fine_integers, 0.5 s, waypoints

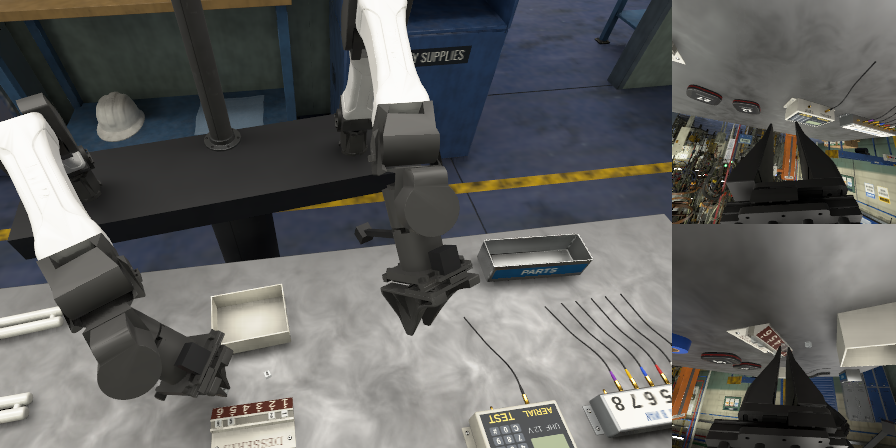R 565 -46 38, 29 60 -75, -87 49 5, 8. L 573 240 121, 68 9 -72, -31 93 -18, 30. Camera 797 66 645, -62 16 -77, 25 97 0
56501,-4586,3780,-12372,21640,5314,780,57342,23959,12075,-4614,23348,-600,2980

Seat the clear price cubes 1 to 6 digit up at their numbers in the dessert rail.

57700,-3421,3806,-8367,23097,4276,0,57397,23955,12108,-4616,23334,-598,2980
